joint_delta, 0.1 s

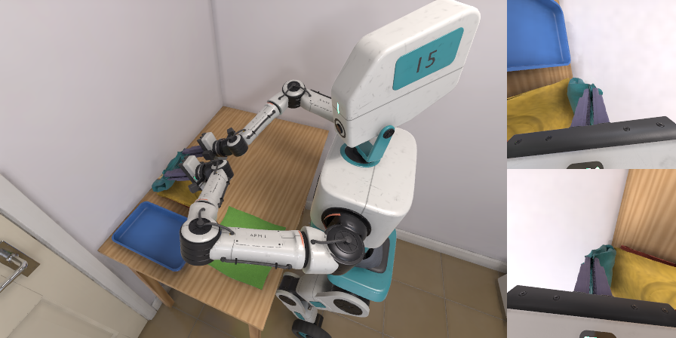R joints 97 13 -109 88 28 -63 7, 690 2 948, 90 9 -43, -43 -4 -90, 7. L joints 98 28 -111 101 26 -71 11, 676 130 947, 90 9 -43, 43 4 90, 7. Torso joints 292. Base. Camera 105 548 1662, 31 -60 -74, -90 -44 -1

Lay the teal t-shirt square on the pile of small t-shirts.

R495504497519484486512498 L494504499516487490512499 B500500500
